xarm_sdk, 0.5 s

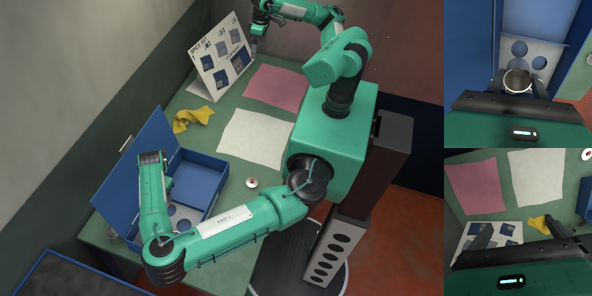R 412 -405 1248, 0 0 -100, 0 100 0, 110. L 544 271 1024, -1 0 -100, -100 0 1, 55. Base. Camera 84 794 2135, 24 -57 -78, -93 -37 -1
right.set_servo_cartesian([412.3, -404.8, 1248.1, 179.8, -0.1, 180.0])
right.set_gripper_position(850)
left.set_servo_cartesian([544.5, 270.6, 1023.7, 179.7, 0.1, -89.8])
left.set_gripper_position(422)
base.move(0.0, 0.0, 0.0)

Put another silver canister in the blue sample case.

right.set_servo_cartesian([412.4, -404.6, 1248.1, 179.9, -0.1, 180.0])
left.set_servo_cartesian([545.4, 317.3, 990.6, 179.7, 0.3, -89.8])
left.set_gripper_position(376)
base.move(-0.1, -0.1, 0.0)
